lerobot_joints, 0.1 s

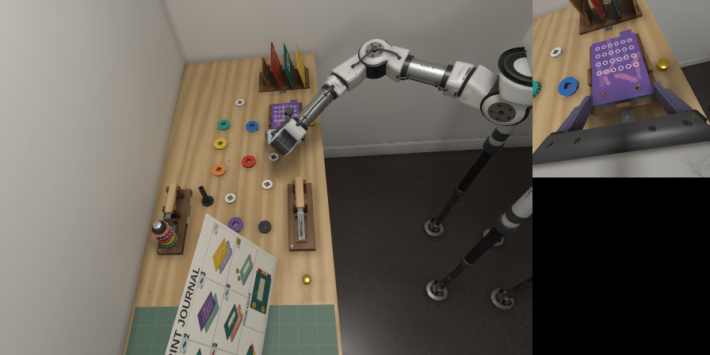R joints 27 92 -110 80 59 -104 -47, 846 -57 44, 14 -74 -66, -98 -18 -1, 104. Torso joints 626. Base. Camera 640 749 1008, 20 -52 -83, -97 -20 -12
{"j1.pos": 27.5, "j2.pos": 92.1, "j3.pos": -110.1, "j4.pos": 80.4, "j5.pos": 59.5, "j6.pos": -104.3, "j7.pos": -46.5, "grip.pos": 94, "t1.pos": 626.0, "forward.pos": 0.0, "left.pos": 0.0, "turn_left.pos": 0.0}

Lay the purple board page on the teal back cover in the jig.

{"j1.pos": 27.5, "j2.pos": 92.1, "j3.pos": -110.1, "j4.pos": 80.4, "j5.pos": 59.5, "j6.pos": -104.3, "j7.pos": -46.5, "grip.pos": 100, "t1.pos": 626.0, "forward.pos": 0.0, "left.pos": -0.2, "turn_left.pos": 0.0}
